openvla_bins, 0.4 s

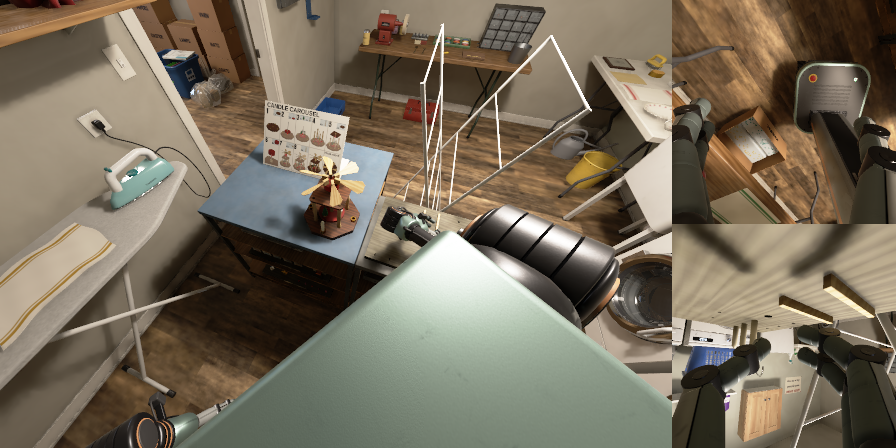R 375 12 862, 80 11 59, -36 -70 61, 24, tips 0 -21 146, 12 20 147, -12 20 147. L -309 459 501, -4 59 81, 81 -46 37, 126, tips 0 75 145, 12 -74 147, -12 -74 147. Base. Camera 1598, 0 -57 -82

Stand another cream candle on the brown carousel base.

188 128 128 142 173 173 48 128 128 128 128 128 128 128 128 128 128 128 128 128 128 128 255 128 128 128 128 128 128 128 128 128 128 128 128
